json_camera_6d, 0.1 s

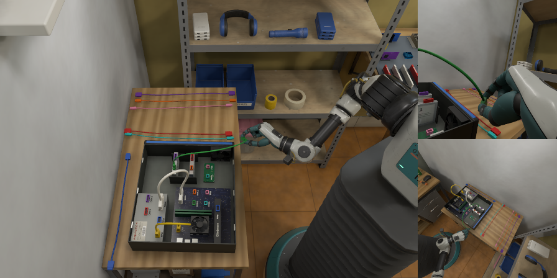R 138 -2 1319, -81 21 55, -36 -91 -18, 2, tips 16 35 124, 16 59 125, 7 45 63, -10 43 56, -22 42 51. Base. Camera 1215, 0 -59 -81
{"arm": {"position": [0.138, -0.002, 1.319], "rotation": [-0.469, 0.347, -0.813, -0.360, -0.915, -0.183], "gripper": 0.002, "thumb": [0.016, 0.035, 0.124], "index": [0.016, 0.059, 0.125], "middle": [0.007, 0.045, 0.063], "ring": [-0.010, 0.043, 0.056], "little": [-0.022, 0.042, 0.051]}, "base": [0.000, 0.000, 0.000]}

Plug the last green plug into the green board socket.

{"arm": {"position": [0.138, -0.002, 1.318], "rotation": [-0.468, 0.348, -0.812, -0.359, -0.915, -0.185], "gripper": 0.000, "thumb": [0.019, 0.053, 0.117], "index": [0.019, 0.042, 0.118], "middle": [0.007, 0.045, 0.063], "ring": [-0.011, 0.043, 0.056], "little": [-0.021, 0.042, 0.051]}, "base": [0.000, 0.000, 0.000]}
